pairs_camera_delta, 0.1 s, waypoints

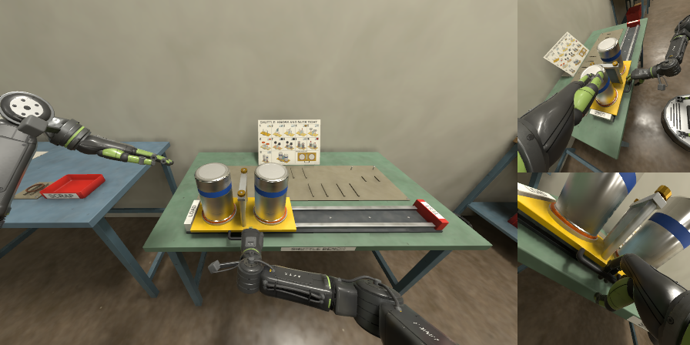R -39 274 669, 0 51 86, 0 -86 51, 27, tips 15 26 124, 24 68 125, 6 68 125, -10 40 66, -21 39 59. L -337 26 463, 15 91 40, -77 36 -53, 30, tips 55 -104 74, 27 -143 97, 4 -154 102, -18 -145 98, -40 -124 84. Base. Head 0 34. Camera 623, 0 -82 -57

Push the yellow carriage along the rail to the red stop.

R: position x=+1 y=+1 z=+0 rotation rx=-0.1 ry=-0.1 rz=+0.1 grip=-1 thumb thumb_x=+0 thumb_y=+0 thumb_z=+0 index index_x=+0 index_y=+0 index_z=+0 middle middle_x=+0 middle_y=+0 middle_z=+0 ring ring_x=+0 ring_y=+0 ring_z=+0 little little_x=+1 little_y=+0 little_z=+0 | L: position x=+0 y=+0 z=+0 thumb thumb_x=-1 thumb_y=+0 thumb_z=+0 index index_x=+0 index_y=+1 index_z=+1 middle middle_x=+0 middle_y=+0 middle_z=+0 ring ring_x=+0 ring_y=+0 ring_z=+0 little little_x=+0 little_y=+0 little_z=+1 | base forward=+0 left=+0 turn_left=+0.0 | head pan=+1.0 tilt=+0.1
